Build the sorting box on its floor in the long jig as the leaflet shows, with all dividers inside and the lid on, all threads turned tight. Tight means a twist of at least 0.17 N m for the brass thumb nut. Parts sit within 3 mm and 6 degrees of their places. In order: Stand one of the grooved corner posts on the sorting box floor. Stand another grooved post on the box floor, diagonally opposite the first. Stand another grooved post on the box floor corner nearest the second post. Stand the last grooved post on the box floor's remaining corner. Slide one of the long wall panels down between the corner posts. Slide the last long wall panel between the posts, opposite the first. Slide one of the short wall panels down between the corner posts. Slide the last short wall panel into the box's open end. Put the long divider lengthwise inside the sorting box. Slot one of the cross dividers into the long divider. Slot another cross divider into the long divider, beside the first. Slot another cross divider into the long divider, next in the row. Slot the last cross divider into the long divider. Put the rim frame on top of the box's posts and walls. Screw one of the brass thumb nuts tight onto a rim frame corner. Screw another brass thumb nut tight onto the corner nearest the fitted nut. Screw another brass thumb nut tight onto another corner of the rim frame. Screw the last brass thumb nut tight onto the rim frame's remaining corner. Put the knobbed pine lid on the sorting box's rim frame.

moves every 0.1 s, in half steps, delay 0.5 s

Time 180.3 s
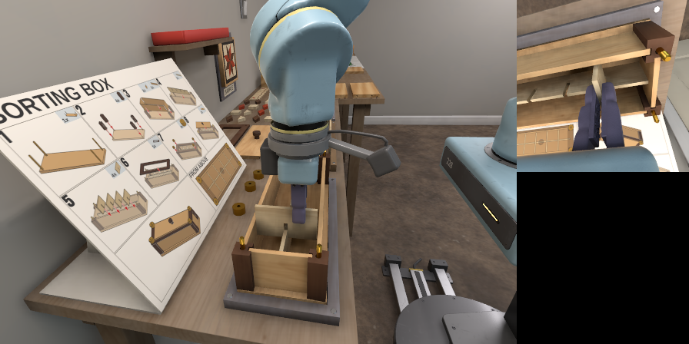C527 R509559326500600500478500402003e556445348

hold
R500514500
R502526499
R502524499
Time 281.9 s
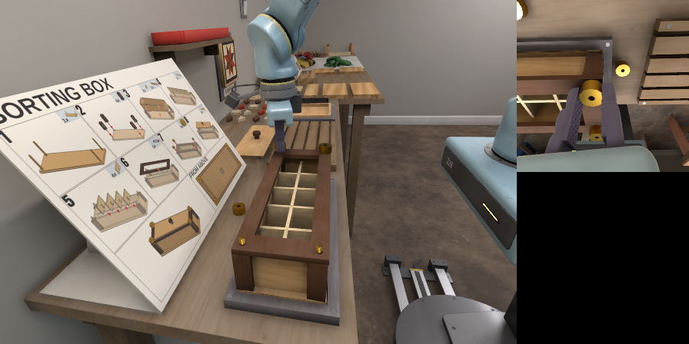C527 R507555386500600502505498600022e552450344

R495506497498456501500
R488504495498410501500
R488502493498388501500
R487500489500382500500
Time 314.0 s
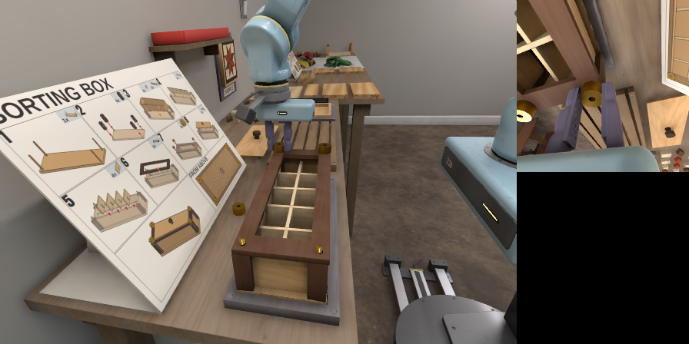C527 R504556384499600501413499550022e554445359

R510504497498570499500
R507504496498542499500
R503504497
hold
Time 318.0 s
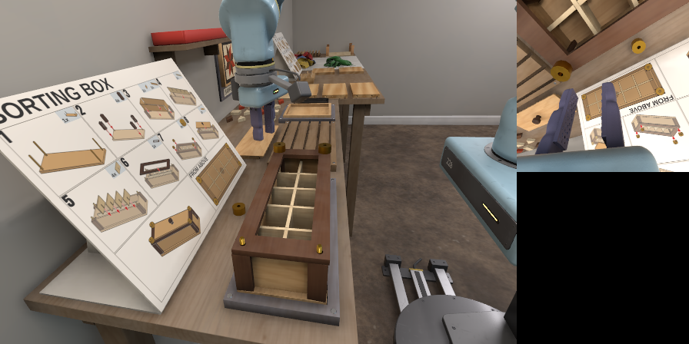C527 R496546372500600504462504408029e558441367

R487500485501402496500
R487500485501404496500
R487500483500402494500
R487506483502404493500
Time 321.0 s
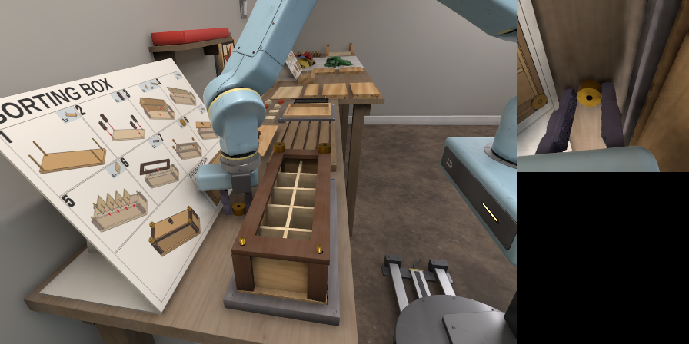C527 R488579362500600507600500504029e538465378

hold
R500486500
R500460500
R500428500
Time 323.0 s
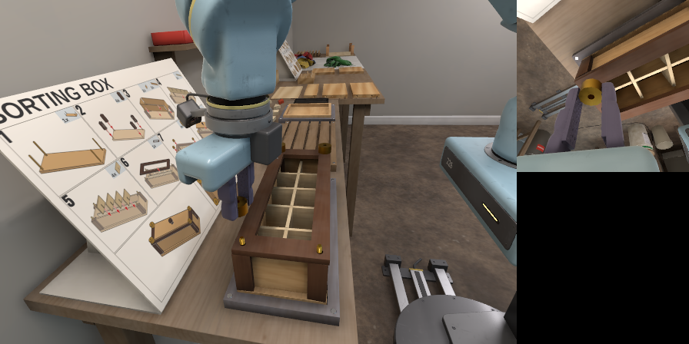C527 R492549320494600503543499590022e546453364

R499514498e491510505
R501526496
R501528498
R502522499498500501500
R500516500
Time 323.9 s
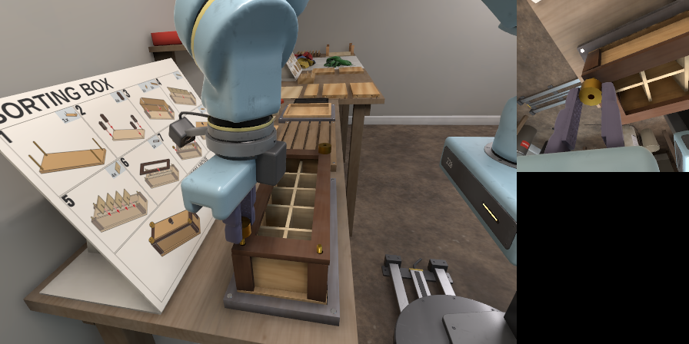C527 R492554317495600503539499592022e543457364

hold
R503502497500544500500
R509502493500590500500
R508502492500606500500
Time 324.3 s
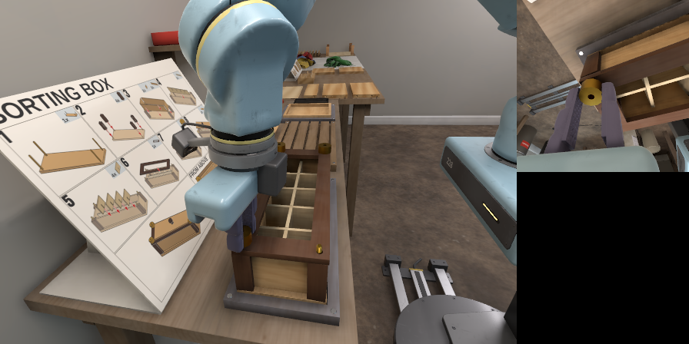C527 R492556317495600502539500592022e542458364

R507502490499610498500
R505502488499614498500
R503502487499616498500
R501504487499616498500
R499504488499618498500
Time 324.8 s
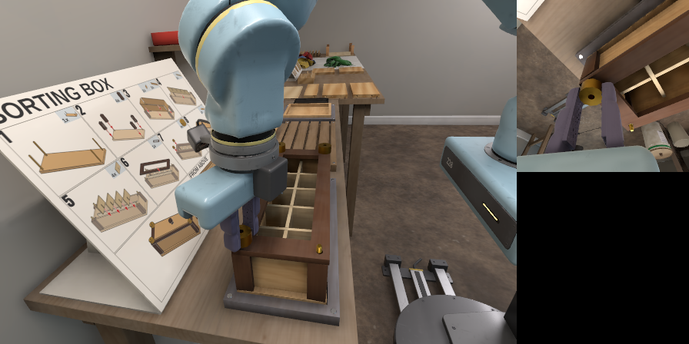C527 R493556317496600504574500567022e544456358

R497504488499616498500
R495504489499616498500
R493504491499616498500
R493504491498616499500
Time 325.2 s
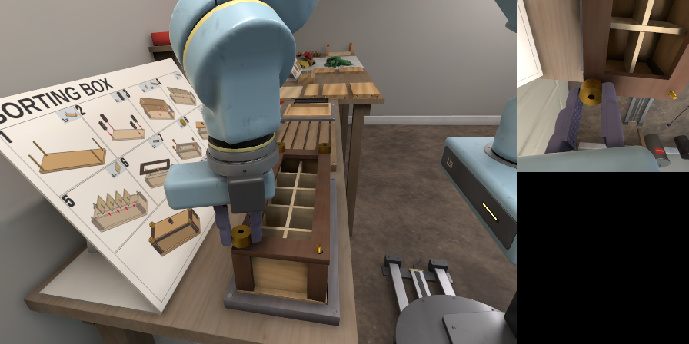C527 R493556314501600506599500487022e546456350

R493504496497616497500
R493504496497618497500
R494504500498616499500
R494506502498618499500
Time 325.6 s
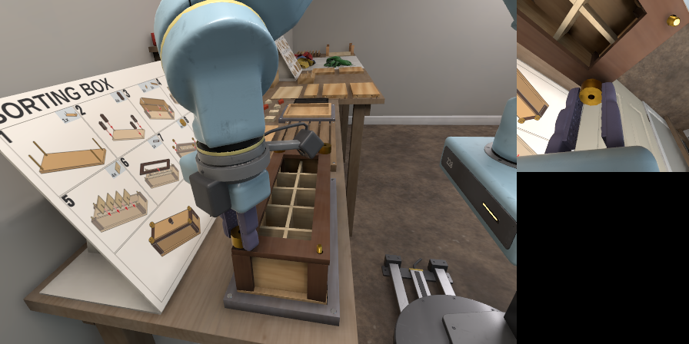C527 R492556313504600504552501415022e547456343

R497506503498618499500
R497506505499616498500
R499506504499616498500
R502506506498618499500
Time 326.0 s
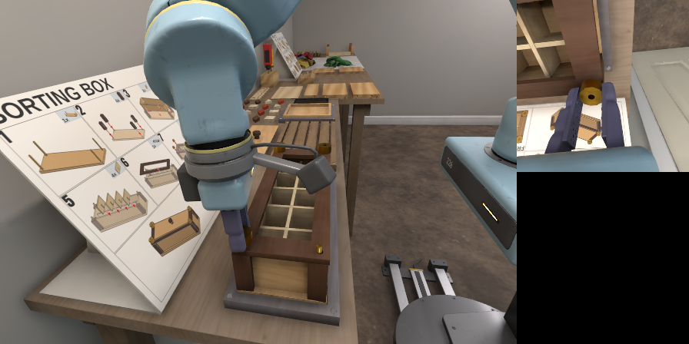C527 R489555313505600498467500406022e549457338

R505508505498618499500
R507508504499616498500
R509508504499616496500
R511510501499616496500
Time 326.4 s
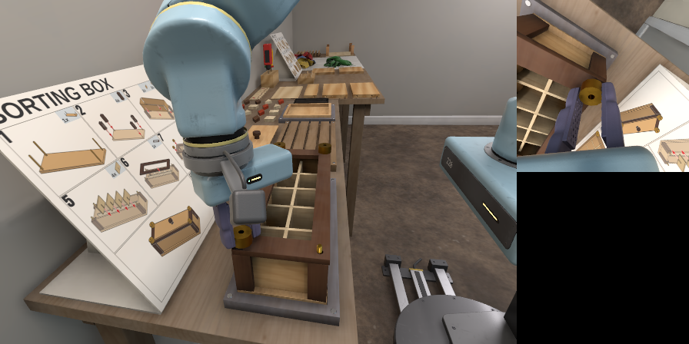C527 R488555315501600495406499466022e552456331

R510508499499582498500
R507508496499532498500
hold
R505508495499500498500
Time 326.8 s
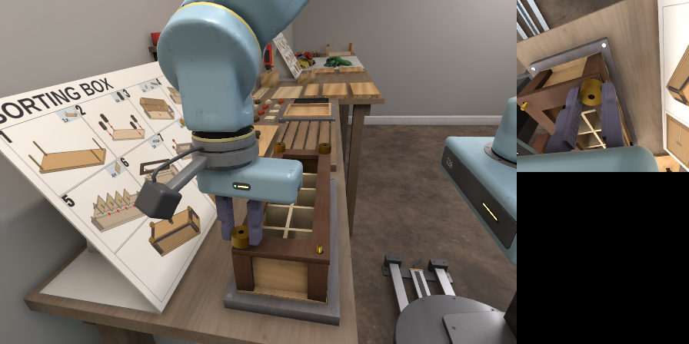C527 R488555317496600496414499552022e557457322

R505508495499500498510
R503508495
R501508498499498498500
R496506495499464498500
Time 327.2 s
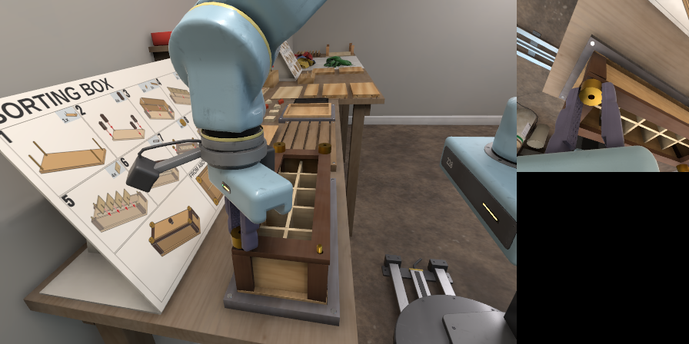C527 R489555318494600498448499586022e559458318

R493504491499416498500
R492500488500390500500
R494498485500384500500
R496498485500384500500
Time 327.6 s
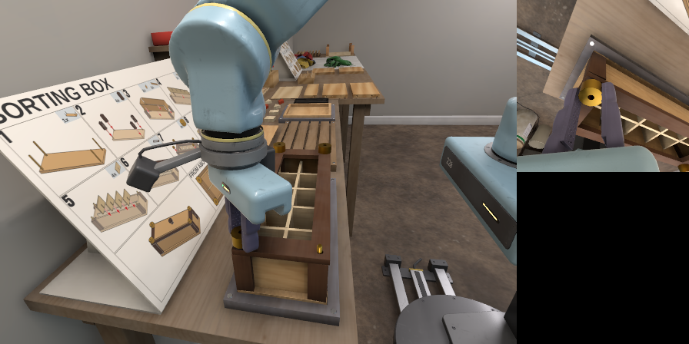C527 R489555318494600498449499586032e559458317

R498498484500384500500
R503498487501384502500
R505498488501384502500
R507500490502386501500
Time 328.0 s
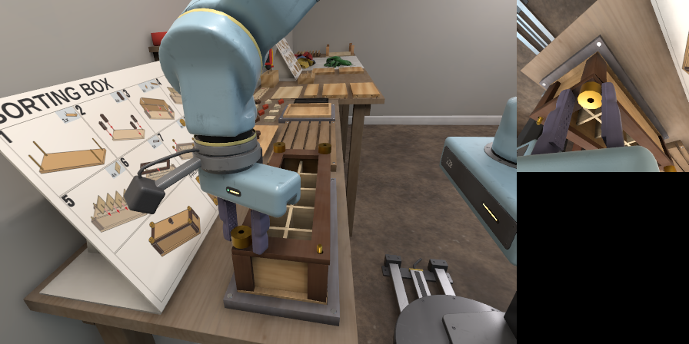C527 R488556316497600496408499540032e554457326

R510500491502388501500
R512500492501386502500
R513498496501384502500
R514500498501386502500
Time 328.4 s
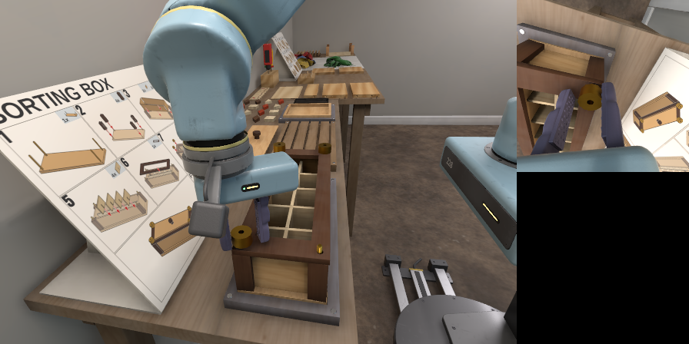C527 R488556313501600496412499453032e551457333

R513500503499386502500
R512498507499388502500
R513498509499386502500
R511498509499386502500
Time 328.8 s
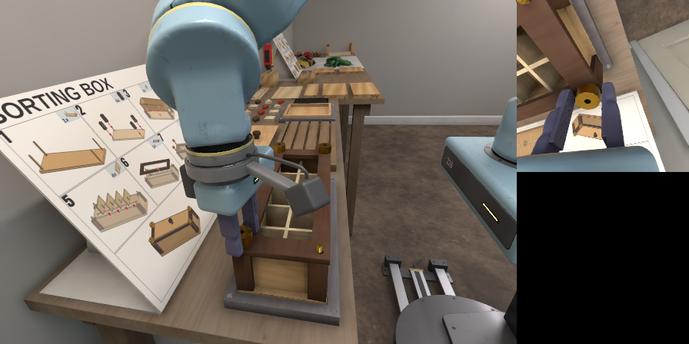C527 R490556311503600499479500402032e549456339

R506500513499386502500
R502500516499388502500
R502500516498388501500
R498500515500392500500e484512546
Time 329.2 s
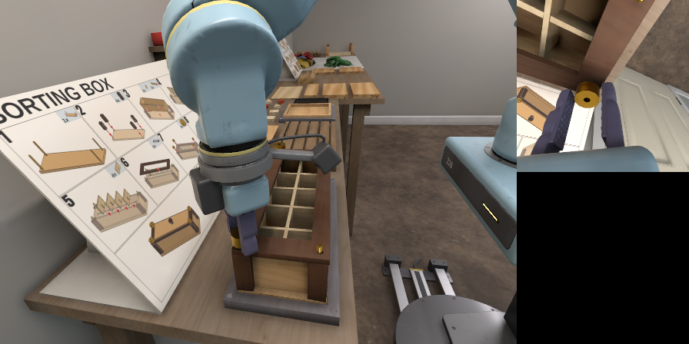C527 R493556312501600501562500422032e548455347

R496500514500396500500
R493500510500398500500
R490500507500400500500
R488500503500410500500e484522531
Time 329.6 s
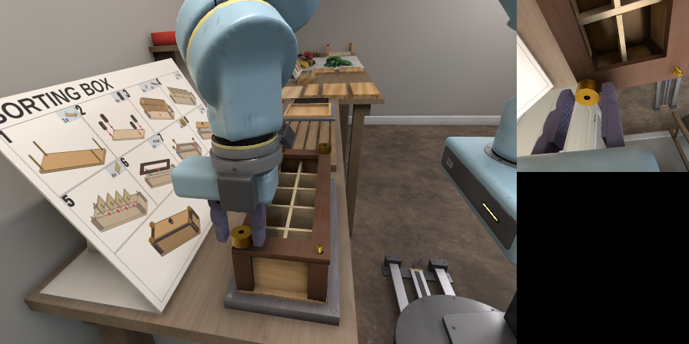C527 R494556315500600500600500497032e545455356

R492500502500446500500e487516522
hold
hold
R499502498498502501468
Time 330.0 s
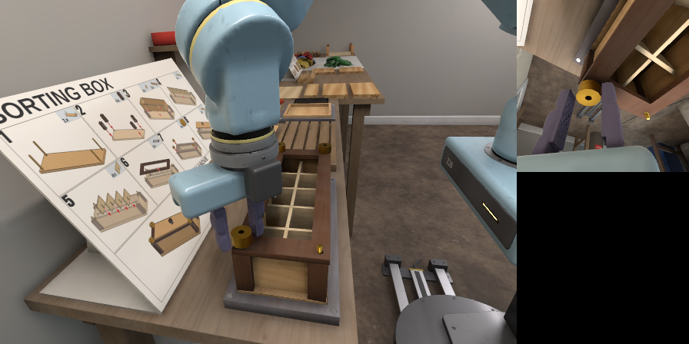C527 R493556317500600500571500570032e542458364

R501502498498512501500
R503502497500528500500
R505502495500558500500
R508502492500588500500
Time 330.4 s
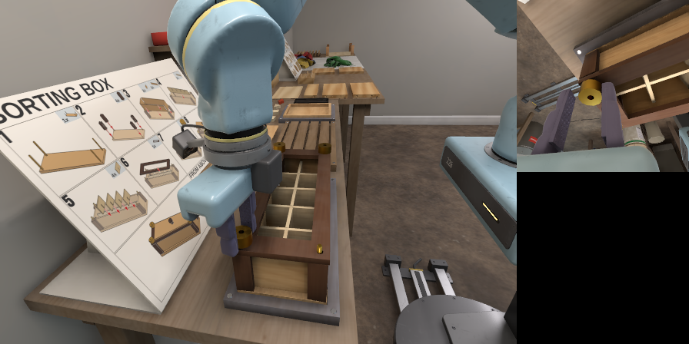C527 R492556318500600500544500590032e540460367

R507502490499602498500
R507502488499606498500
R504502486500608500500
R502502485499608498500
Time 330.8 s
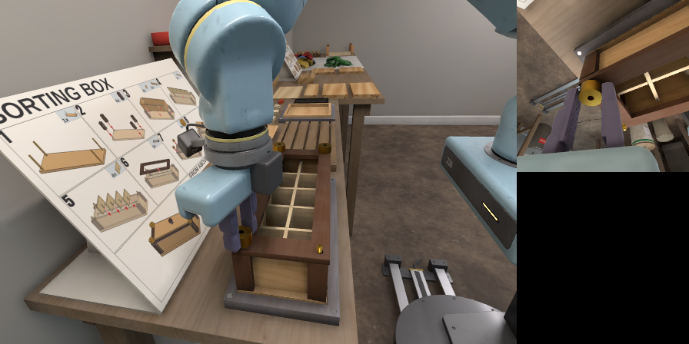C527 R492556317500600500558500582024e541459365

R500502485499608498500
R496502487499610498500
R494502487499614498500
R492502488499614498500
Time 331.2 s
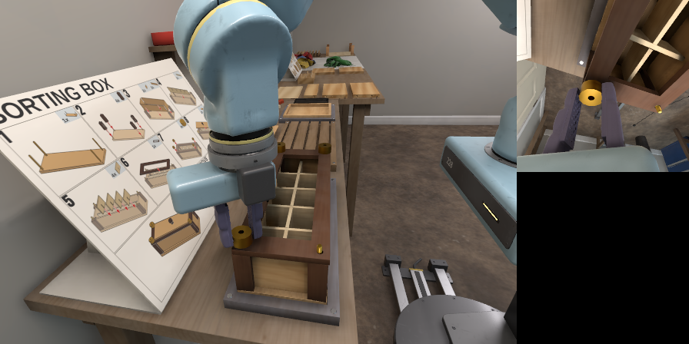C527 R494556316500600500598500518023e544456358

R491504490499612498500
R492504492499614498500
R490504494498612499500
R491504496498614499500
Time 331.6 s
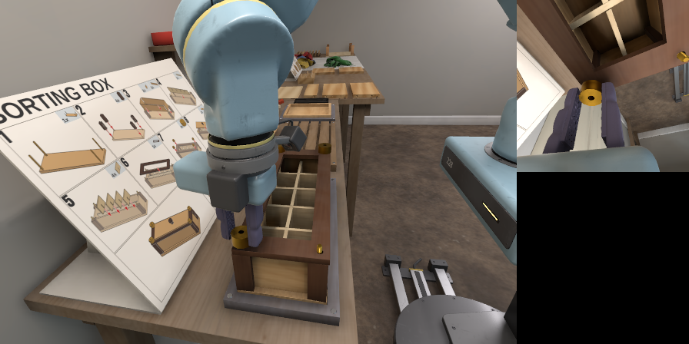C527 R493556313500600500579501439023e547455349

R492504500498614499500
R492504502498614499500
R495504504498612499500
R497506505498614499500
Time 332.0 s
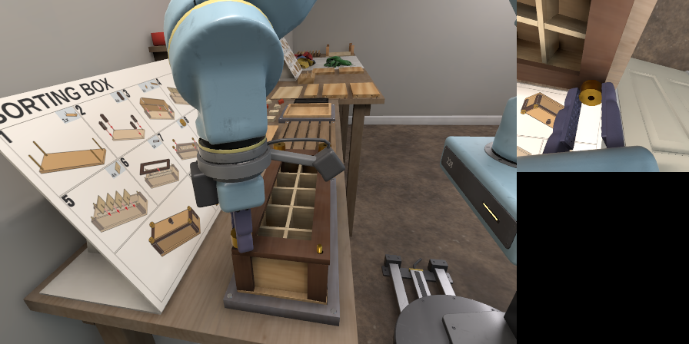C527 R491556312499600501505501400023e549455341

R500506506498614499500
R502506508499614498500
R504506507499614498500
R508506506499614498500
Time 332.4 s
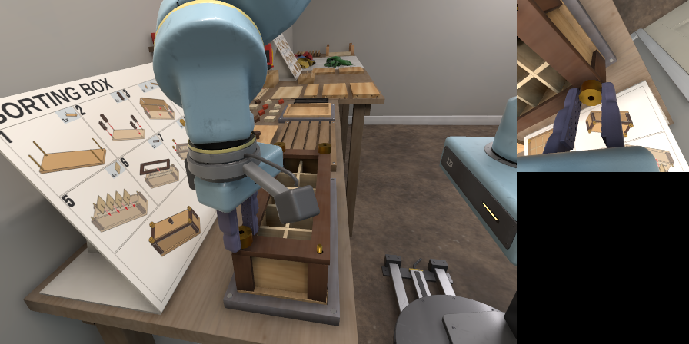C527 R488555313499600501427500431023e551456333

R510508506499614498500e512508470
R513508503498612499500e514510469
R511508501498584499500
R507508496499536496500
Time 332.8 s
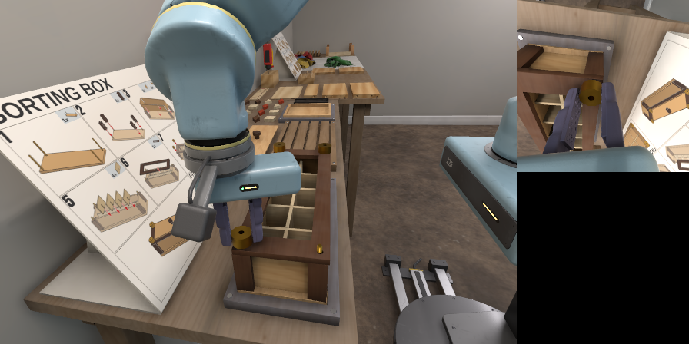C527 R487555316499600501401499510023e554457326

hold
R505508495
R505508495498500499510
R505508496498500499509
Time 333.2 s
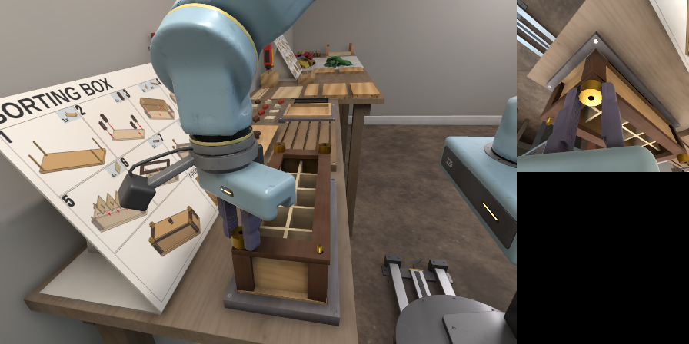C527 R488555318499600501441499581023e557459319

R503508497
R499504496499468498500
R493502491500422500500
R492500486498392501500
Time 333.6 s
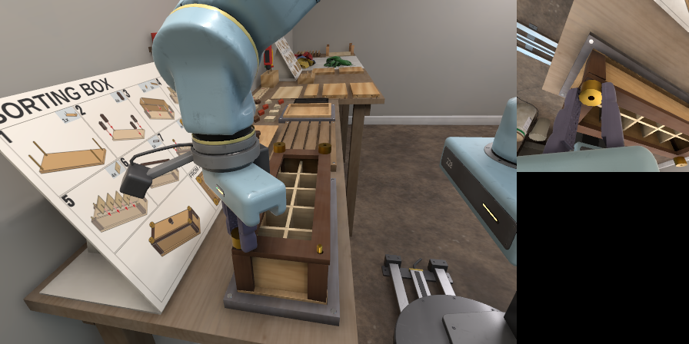C527 R489555318499600501448499585023e557459319

R493500483498384501500
R498500484498384501500
R500498484500384500500
R501498487500386500500
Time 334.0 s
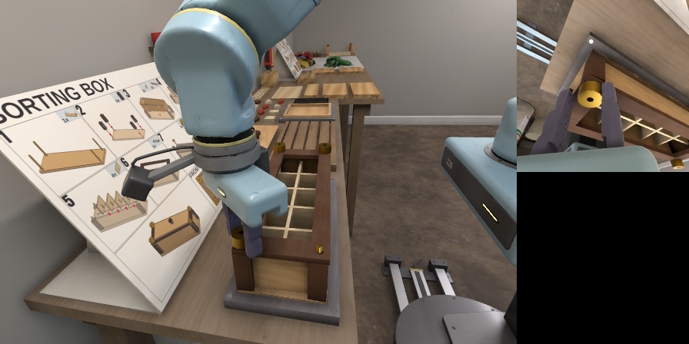C527 R488556318500600501434499575033e556459322

R504498486500386500500
R507500490500386500500
R510500491498384501500
R513500494498386501500
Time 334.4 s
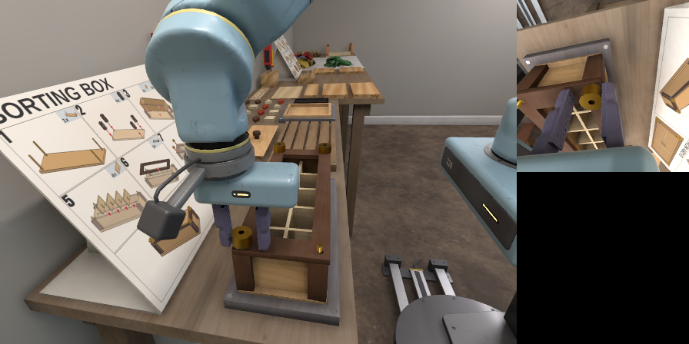C527 R487556315500600500400500498033e552458329

R513498496501386502500
R514498498501388502500
R513500503501386502500
R512500507500386500500
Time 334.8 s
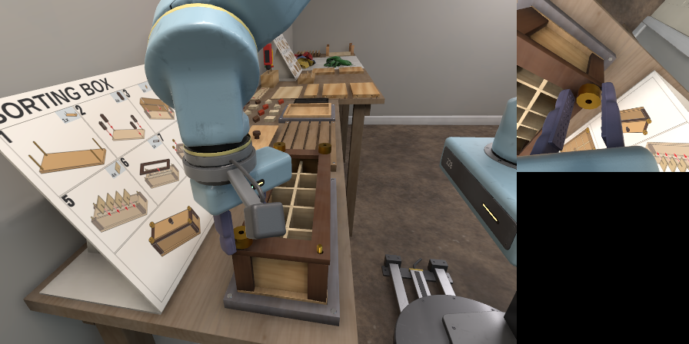C527 R489556312500600500438500421033e550456337

R513500509500386500500
R510500512500386500500
R508500512501386502500e486504547
R504500513500388500500e486506547
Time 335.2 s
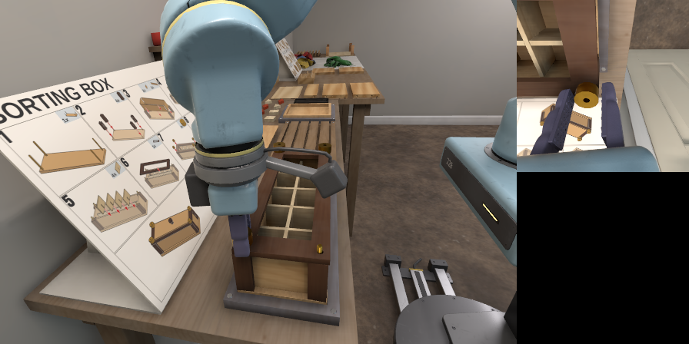C527 R492556311500600500521500402033e548455344

R500500515500390500500
R500500515500392500500
R497500513500394500500
R493500512500398500500
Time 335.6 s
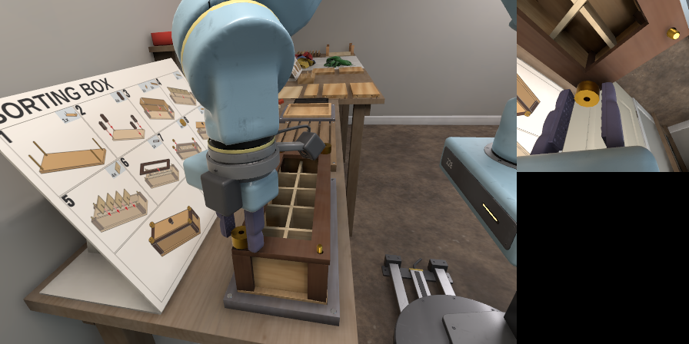C527 R494556313500600500589500454033e546455353

R490500507500398500500e482522538
R488500503500408500500e481526534
R490500503498444501500e489514520
R496500501498480501500
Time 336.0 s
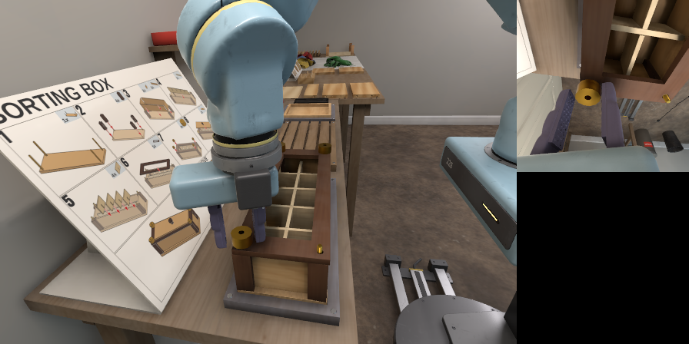C527 R494556316500600500593500536033e543457362

hold
hold
R501500498500512500467
R501502498500528500500
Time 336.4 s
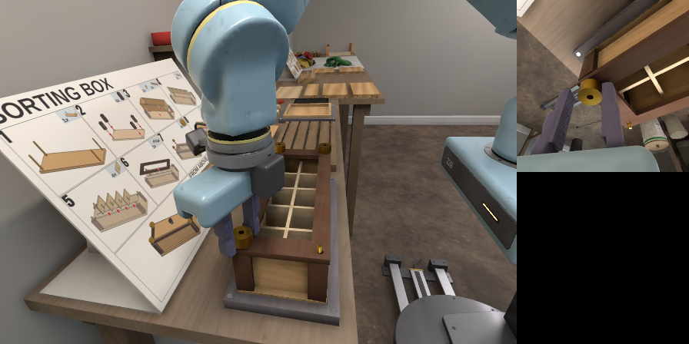C527 R492556317500600500548500588033e540461368

R505502495500558500500
R506502492500588500500
R507502490500600500500
R505502488500604500500
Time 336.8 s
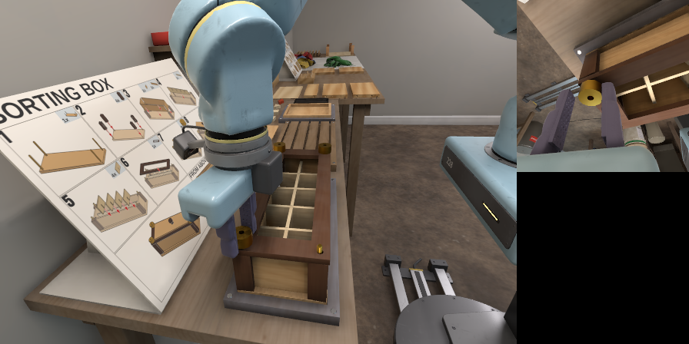C527 R492556318500600500545500589032e540461368

R503502487499604498500
R503502487499604498500
R500502485500608500500
R498502486499610498500
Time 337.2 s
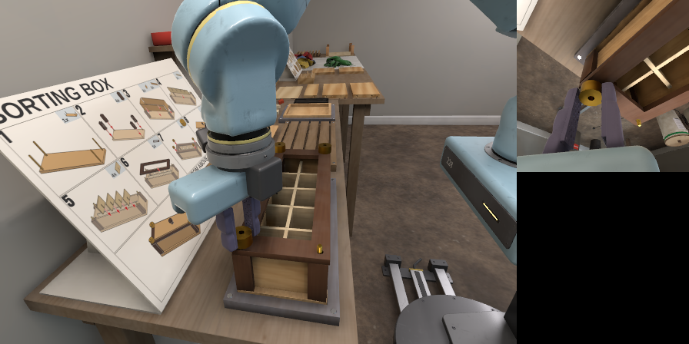C527 R493556317500600500583500555023e542458363

R494502487498612499500
R492502488499612498500
R491504490499612498500
R492504492499614498500
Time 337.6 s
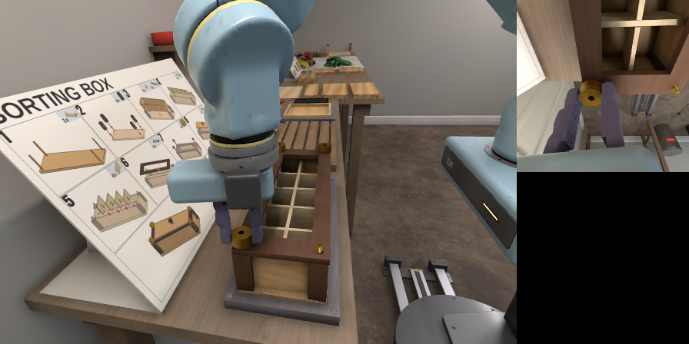C527 R494556314500600500598500479023e545456355

R490504494499614498500
R491504496499612498500
R491504498499614498500e507506473
R492504502499614498500
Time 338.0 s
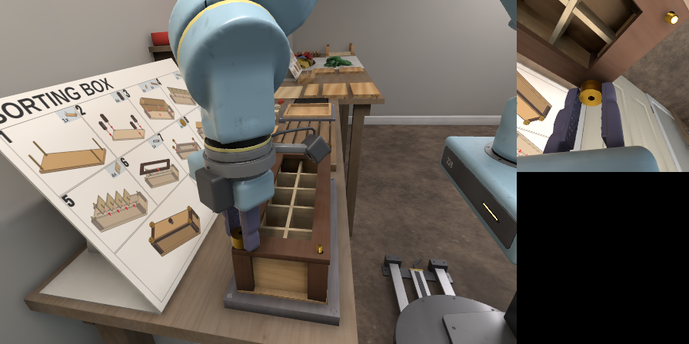C527 R492556313500600500548500412023e547455347

R495504504499612498500
R497506505499614498500
R500506506499614498500
R502506506499614498500
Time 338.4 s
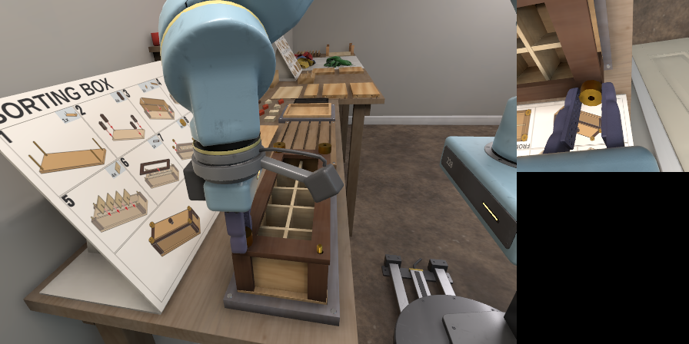C527 R489556312500600501464501407023e549456340

R504506507499614498500
R508506506499614498500
R510508506499612498500
R511508503499614498500
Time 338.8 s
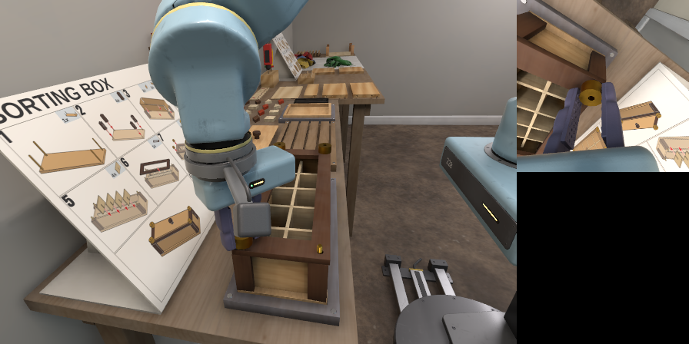C527 R488556314500600500406500466023e551456333

R511508501499588498500
R508508498499540498500
hold
R505508495
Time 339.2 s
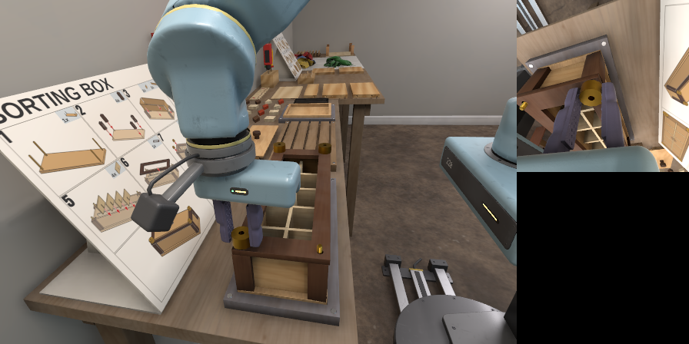C527 R488555317499600500413499549023e555457325

hold
R505508495499500498510
R501508498499500498509
R499506496499474498500
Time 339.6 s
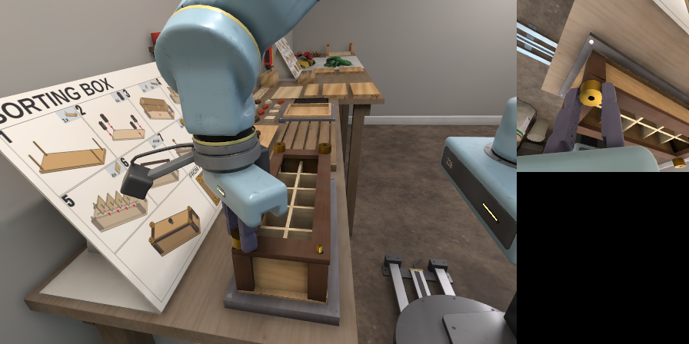C527 R489555318499600501448499585023e557458321

R496504493498426499500
R492502488498394499500
R494500485500384500500
R498500484500382500500
